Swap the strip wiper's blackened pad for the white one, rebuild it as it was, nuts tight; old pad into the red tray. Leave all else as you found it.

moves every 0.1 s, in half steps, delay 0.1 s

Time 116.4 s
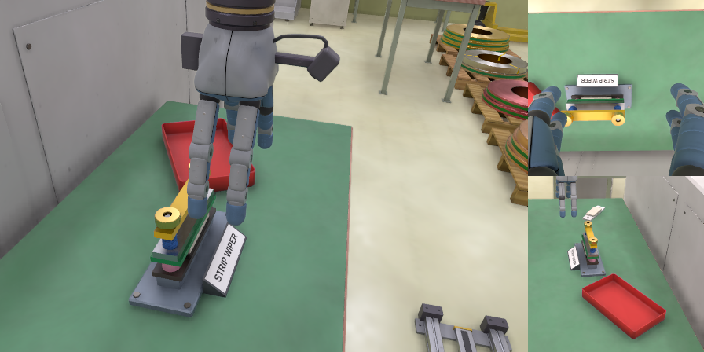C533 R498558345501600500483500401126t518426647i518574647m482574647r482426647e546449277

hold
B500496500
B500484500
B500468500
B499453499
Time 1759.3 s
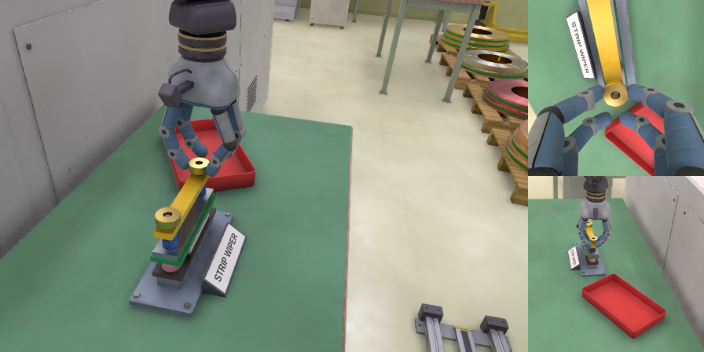C533 R484576380500600500401500513024t519480647i518520646m482511644r482488644e537458325

R482500500500386502500t500508497i500489496m500499499r500502499
R482500498500386502500m500499500r500501500
R485500492502384500500t499505498i500494498m500504501r500496501
R485498490502384500500t499506498i500494498m500503501r500497501
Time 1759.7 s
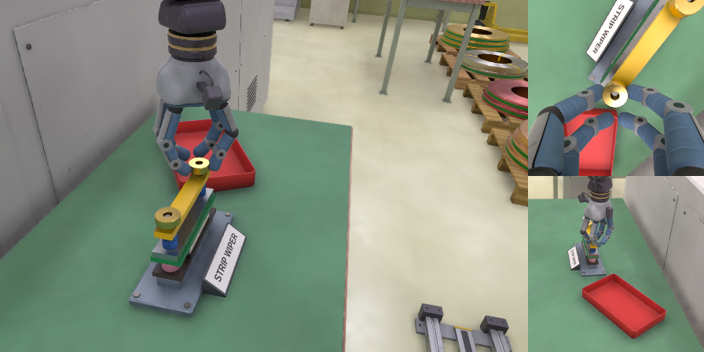C533 R481576379500600500421500439024t520479647i518520646m482510644r482489643e536458326

R488498487502384500500t499508497i500491497m500501500r500499500
R492500485500386502500t499507498i501492498r500500501
R494500483500386502500t499508497i501490497m500498499r500502499
R498500482500386500500t499506498i501493498m500501500r500499500
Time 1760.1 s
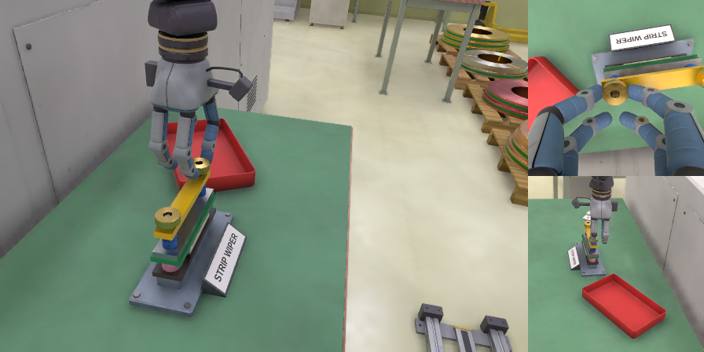C533 R479576376500600500489500401025t519479647i518520646m482511644r482487644e535458324

R500500482502388500500t499507498i501492498m500501500r500500499
R504500485502406500500t500506498i501493498r500498501
R505498489500430502500i501493498m500501501
R501500494500460500500t500508497i501491497m500499500r500501500
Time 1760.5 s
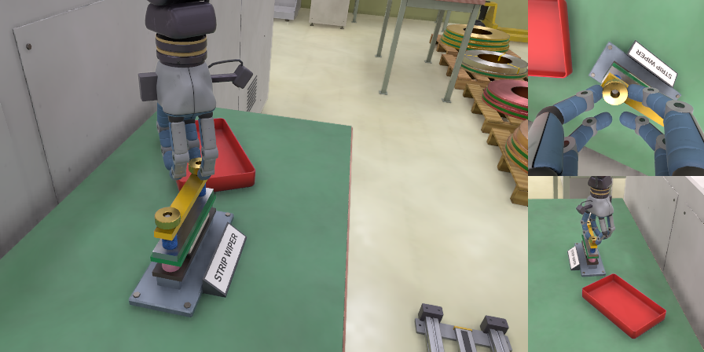C533 R479576373500600500552500415025t519479647i518520646m482512644r482486644e536457322

R502500498t499507498i501493498m500500501r500500501
Ri501493498r500501500
Rt499507498i501491498m500499500r500501500
Rt500506498i501492498m500498499r500502499
R500500500500506500500t500502500i500497500m500499500r500501500
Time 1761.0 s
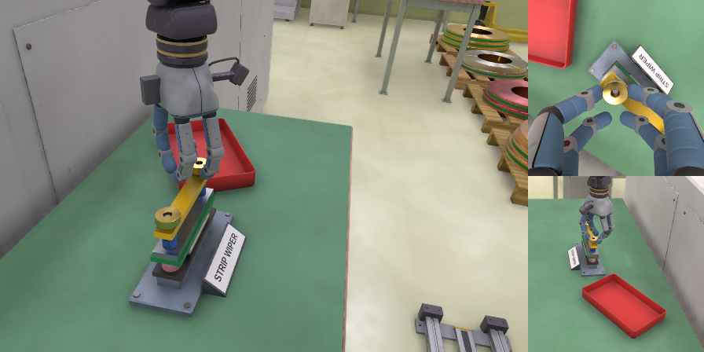C533 R480576373500600500558500419025t518479646i518520646m482512645r482487645e536457322

R498500502500514500500t500499500i500501500m500501500r500499500
R496500504498528500500r500498501
R497500506498544500500t500499499i500501499m500503500r500497500
R497500510500574500500i500501499r500497500
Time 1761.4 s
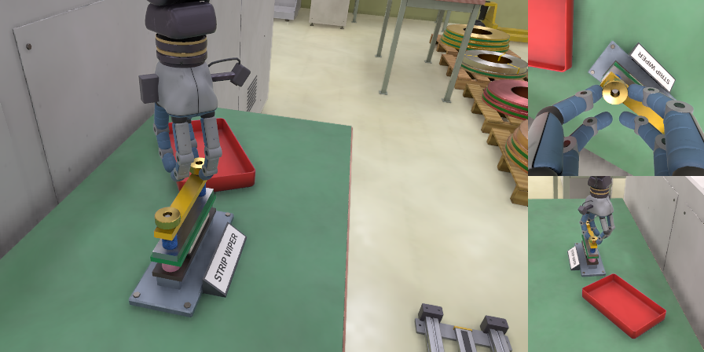C533 R479576374500600500546500411028t519478647i518522647m482512644r482487645e536457323

R498500514500600500500t500497500i500503500m500504500r500496500
R500500516500612500500t500493500i500507500m500510501r500490501
R502500518498616500500t500494500i500506500m500512501r500489501
R506500517498616500500t500497500i500504500m500511501r500491501
